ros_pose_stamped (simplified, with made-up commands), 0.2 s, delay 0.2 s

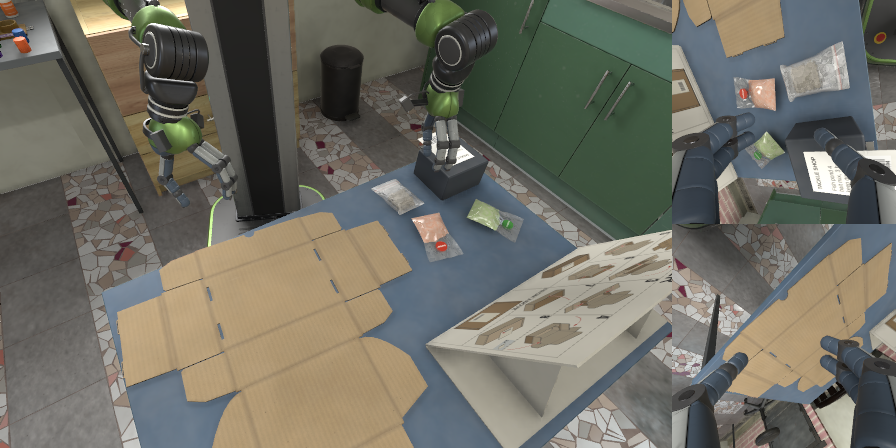R 451 -70 135, 38 28 -88, 19 91 37, 79, tips 0 -49 146, 12 48 147, -12 48 147. L 386 389 126, 34 0 -94, -94 0 -34, 65, tips 0 42 146, 12 -40 147, -12 -40 147. Base. Camera 967 78 640, -63 12 -77, 15 99 3
right_pose: {position: {x: 0.4514, y: -0.0696, z: 0.1349}, orientation: {x: 0.128, y: 0.961, z: 0.168, w: 0.175}}
right_gripper: {position: 0.0794}
right_thumb: {thumb_x: 0.0000, thumb_y: -0.0488, thumb_z: 0.1457}
right_index: {index_x: 0.0115, index_y: 0.0477, index_z: 0.1470}
right_middle: {middle_x: -0.0115, middle_y: 0.0477, middle_z: 0.1470}
left_pose: {position: {x: 0.3857, y: 0.3886, z: 0.1260}, orientation: {x: -0.697, y: 0.696, z: -0.121, w: 0.124}}
left_gripper: {position: 0.0650}
left_thumb: {thumb_x: 0.0000, thumb_y: 0.0424, thumb_z: 0.1458}
left_index: {index_x: 0.0115, index_y: -0.0397, index_z: 0.1467}
left_middle: {middle_x: -0.0115, middle_y: -0.0397, middle_z: 0.1467}
base: {forward: 0.0000, left: 0.0000, turn_left: 0.000}

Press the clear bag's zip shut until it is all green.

right_pose: {position: {x: 0.4564, y: -0.0355, z: 0.1275}, orientation: {x: -0.099, y: 0.979, z: 0.120, w: 0.129}}
right_gripper: {position: 0.0803}
right_thumb: {thumb_x: 0.0000, thumb_y: -0.0496, thumb_z: 0.1460}
right_index: {index_x: 0.0115, index_y: 0.0483, index_z: 0.1470}
right_middle: {middle_x: -0.0115, middle_y: 0.0483, middle_z: 0.1470}
left_pose: {position: {x: 0.3856, y: 0.3885, z: 0.1261}, orientation: {x: -0.697, y: 0.696, z: -0.121, w: 0.124}}
left_gripper: {position: 0.0503}
left_thumb: {thumb_x: 0.0000, thumb_y: 0.0345, thumb_z: 0.1458}
left_index: {index_x: 0.0115, index_y: -0.0319, index_z: 0.1468}
left_middle: {middle_x: -0.0115, middle_y: -0.0319, middle_z: 0.1468}
